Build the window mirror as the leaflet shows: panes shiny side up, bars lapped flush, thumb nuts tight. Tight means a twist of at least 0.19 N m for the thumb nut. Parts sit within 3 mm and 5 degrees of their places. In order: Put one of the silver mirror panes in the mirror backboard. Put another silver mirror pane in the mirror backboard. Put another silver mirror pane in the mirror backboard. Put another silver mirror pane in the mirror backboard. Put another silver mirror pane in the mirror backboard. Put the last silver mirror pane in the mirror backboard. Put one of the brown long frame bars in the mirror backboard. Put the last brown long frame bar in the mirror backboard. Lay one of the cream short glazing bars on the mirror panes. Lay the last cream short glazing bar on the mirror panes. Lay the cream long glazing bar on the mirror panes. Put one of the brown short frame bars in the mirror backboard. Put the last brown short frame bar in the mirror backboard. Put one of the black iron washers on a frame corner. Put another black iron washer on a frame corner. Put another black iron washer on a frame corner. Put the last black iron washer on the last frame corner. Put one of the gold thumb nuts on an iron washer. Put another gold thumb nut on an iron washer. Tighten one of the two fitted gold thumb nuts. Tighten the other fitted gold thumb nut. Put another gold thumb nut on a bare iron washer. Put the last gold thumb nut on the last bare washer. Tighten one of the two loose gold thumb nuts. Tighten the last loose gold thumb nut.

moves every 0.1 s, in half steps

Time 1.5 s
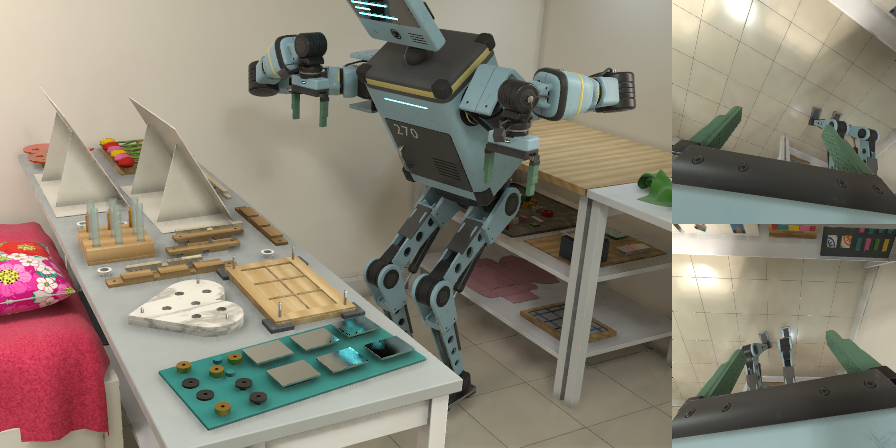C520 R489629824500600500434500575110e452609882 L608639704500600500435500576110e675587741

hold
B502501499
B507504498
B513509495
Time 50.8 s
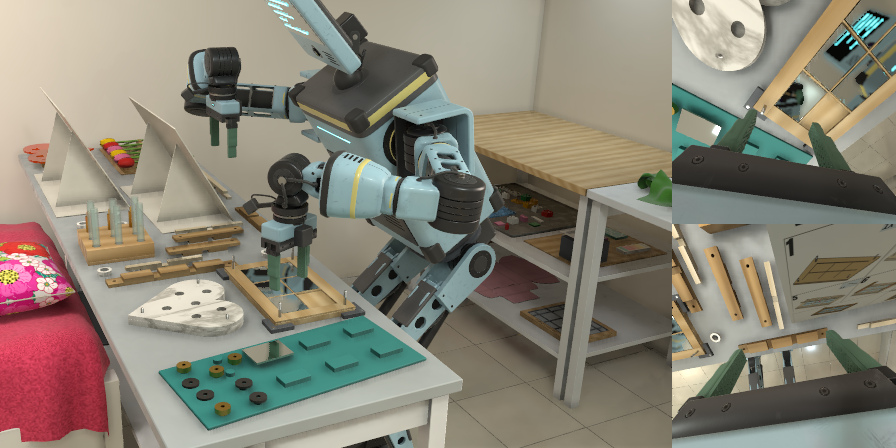C520 R437629738499600500455500589110e416609804 L484662610500600500557500582072e559613596

L503500429500432500500e514496501
L505500429500434500500e510500501
L505500429500434500500e504496500
L503500429500434500500
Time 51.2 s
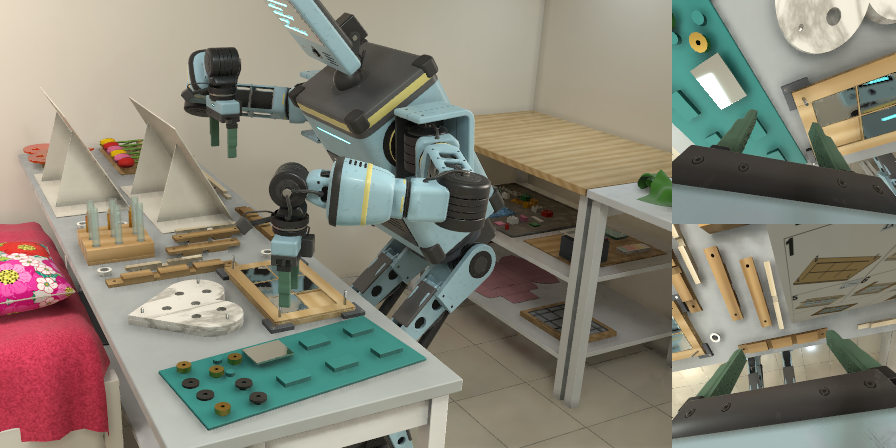C520 R437629738499600500455500589110e416609804 L484662596500600500515500599072e561612596

L503498429498434500500
L503500431498434500500
L503502437500440500500
L502500445500450500500
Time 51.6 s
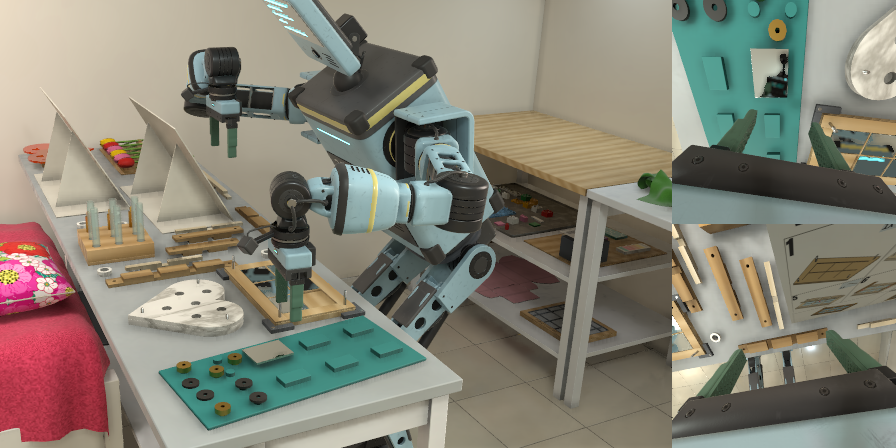C520 R437629738499600500455500589110e416610804 L485662581500600500466500594072e560612596

L502500460498462500500
L501500474498474500500
L501500488500488500500
L500500496
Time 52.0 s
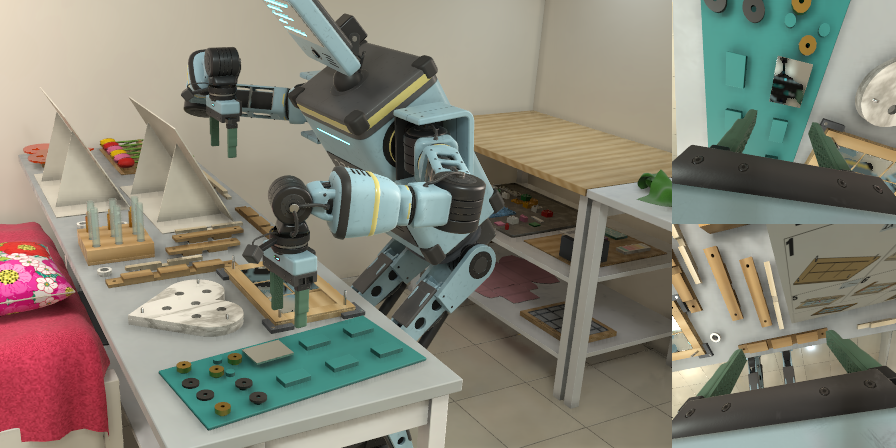C520 R437629738499600500455500589110e416610804 L485662575500600500447500585072e559613596

hold
hold
L485516492
L470536481
L463546478500498500500
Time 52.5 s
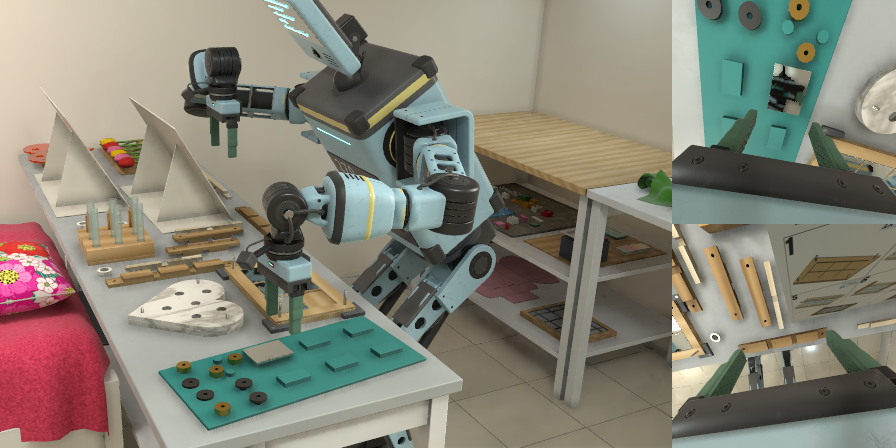C520 R437629738499600500455500589110e416610804 L482665573500600500447500585072e555614596

L466544479
L476538484
L489534491
L496526496
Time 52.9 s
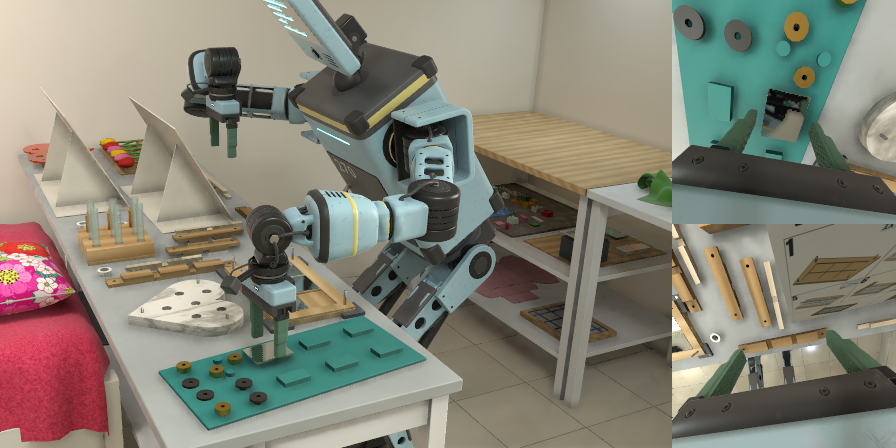C520 R437629738499600500455500589110e416610804 L477674569500600500446500584072e549617597

L498518500
hold
L500502500
L500500500500500500460e498492500
